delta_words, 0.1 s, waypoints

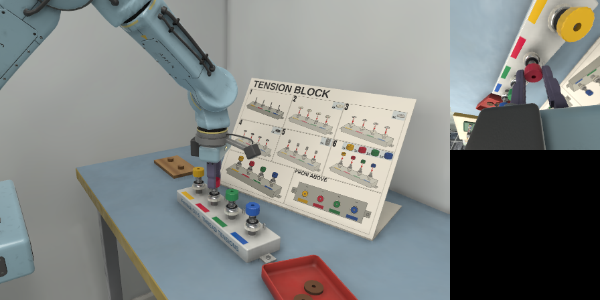R -25 335 733, -1 100 0, 27 0 96, 25. Camera 427, 0 34 94, 100 0 0

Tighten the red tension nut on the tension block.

R left 3 away 1 cw 14 close 25
